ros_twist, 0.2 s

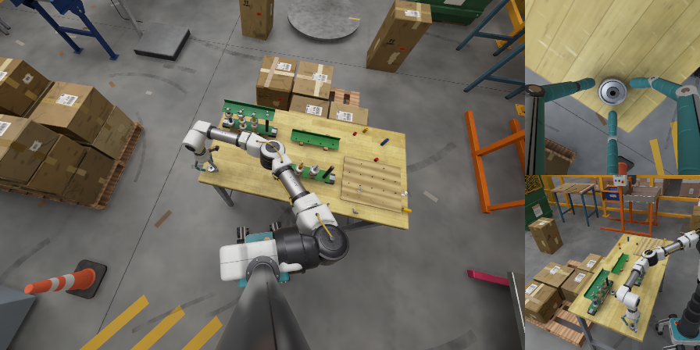R 522 236 26, 1 0 -100, -97 22 -1, 61, tips 0 -37 199, 32 18 199, -32 19 199. Base. Camera 44 -8 1047, 36 -5 -93, -13 -99 0

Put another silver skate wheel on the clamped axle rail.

twist: {linear: {x: -0.001, y: 0.000, z: -0.004}, angular: {x: 0.00, y: 0.00, z: 0.00}}
gripper: {position: 0.061}
thumb: {thumb_x: 0.000, thumb_y: 0.000, thumb_z: 0.000}
index: {index_x: 0.000, index_y: 0.000, index_z: 0.000}
middle: {middle_x: 0.000, middle_y: 0.000, middle_z: 0.000}
cmd_vel: {linear: {x: 0.000, y: 0.000}, angular: {z: 0.00}}
